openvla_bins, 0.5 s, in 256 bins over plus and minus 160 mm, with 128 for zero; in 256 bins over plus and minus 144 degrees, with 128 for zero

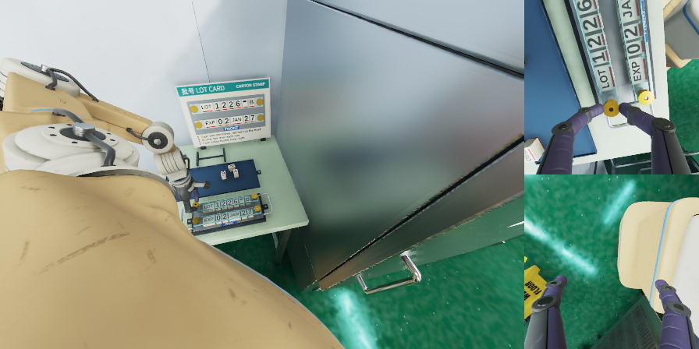R 212 816 523, 0 64 77, -73 -53 44, 126, tips 0 -74 146, 0 74 147. L -254 113 673, 0 64 77, 3 77 -64, 20, tips 0 18 145, 0 -18 146. Base. Head 43 50. Camera 1519, 0 -64 -77

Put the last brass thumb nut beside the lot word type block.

128 128 128 128 128 128 255 128 128 128 128 128 128 127 131 131 128 128 128 10 128 128 128 128 128 128 128 128 128 128 128
